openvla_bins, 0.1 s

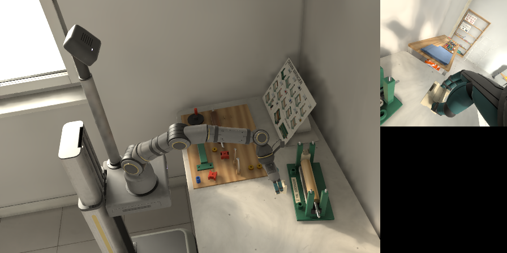R 356 237 1601, 36 67 65, 5 68 -73, 31, tips 12 17 104, 18 61 105, 3 62 105. Base. Camera 2283, -12 -73 -67

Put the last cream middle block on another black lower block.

131 130 129 128 129 129 53 128 128 128 128 128 128 128 128 128 128 128 128
